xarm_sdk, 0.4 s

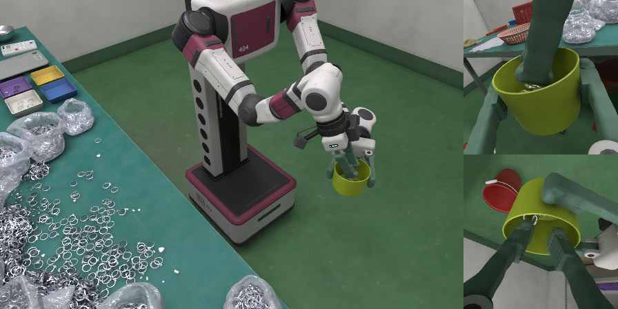R 621 -147 115, 38 24 -89, -51 86 1, 18. L 623 -142 86, 51 -86 -3, -86 -51 0, 79. Camera 917 -704 708, -59 43 -68, 62 78 -5
right.set_servo_cartesian([621.2, -146.8, 115.2, 179.6, 26.8, -149.2])
right.set_gripper_position(153)
left.set_servo_cartesian([622.9, -142.4, 86.1, -174.6, -88.0, -64.7])
left.set_gripper_position(668)

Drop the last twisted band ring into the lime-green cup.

right.set_servo_cartesian([621.8, -146.4, 128.6, 179.6, 26.8, -149.2])
left.set_servo_cartesian([622.9, -142.4, 86.2, -172.6, -88.0, -66.8])
left.set_gripper_position(628)
